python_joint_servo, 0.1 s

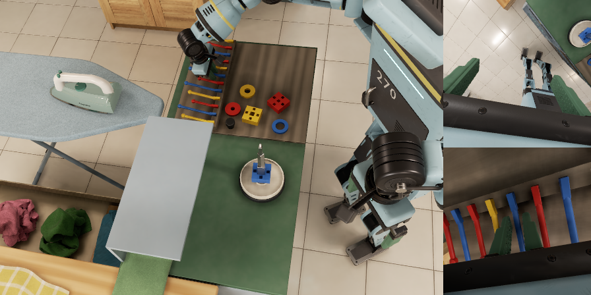R joints 96 51 -118 58 105 -81 41, 458 -507 46, -29 -3 -96, 57 80 -19, 18. L joints -12 145 39 83 140 -99 27, 401 312 519, 0 0 -100, 0 -100 0, 110. Torso joints 515. Base. Camera 698 519 1323, -10 -49 -87, -93 37 -10
right.servo_j([1.676, 0.886, -2.067, 1.016, 1.840, -1.412, 0.715])
right.gripper.move(0.018)
left.servo_j([-0.204, 2.526, 0.677, 1.455, 2.441, -1.736, 0.463])
left.gripper.move(0.110)
torso.move(0.515)
base.move(0.000, 0.000, 0.000)

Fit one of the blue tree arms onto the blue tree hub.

right.servo_j([1.676, 0.885, -2.080, 1.016, 1.848, -1.400, 0.712])
